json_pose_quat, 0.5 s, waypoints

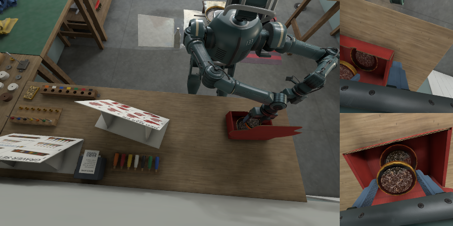R 477 132 115, 8 0 -100, -2 100 0, 86. L 381 287 127, 15 -15 -98, -1 99 -16, 0. Base. Camera 769 -345 906, -38 1 -93, -3 100 2
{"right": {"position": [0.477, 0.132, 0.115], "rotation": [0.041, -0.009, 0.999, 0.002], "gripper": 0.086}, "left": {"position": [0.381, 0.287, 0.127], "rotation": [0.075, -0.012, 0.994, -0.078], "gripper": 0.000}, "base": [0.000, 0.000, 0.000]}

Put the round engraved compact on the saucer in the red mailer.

{"right": {"position": [0.482, 0.140, 0.115], "rotation": [0.046, -0.010, 0.999, 0.005], "gripper": 0.076}, "left": {"position": [0.380, 0.286, 0.127], "rotation": [0.075, -0.012, 0.994, -0.079]}}
